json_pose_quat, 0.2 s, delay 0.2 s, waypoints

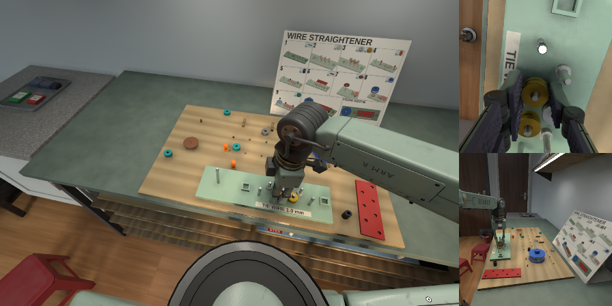R 522 -55 817, 0 0 -100, 98 18 0, 26. Base. Camera 231 16 1315, 62 13 -77, 21 -98 0
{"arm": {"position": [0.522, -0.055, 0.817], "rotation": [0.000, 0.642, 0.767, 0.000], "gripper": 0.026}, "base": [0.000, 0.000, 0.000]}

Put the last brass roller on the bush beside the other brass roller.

{"arm": {"position": [0.522, -0.055, 0.814], "rotation": [0.000, 0.642, 0.767, -0.001], "gripper": 0.022}}
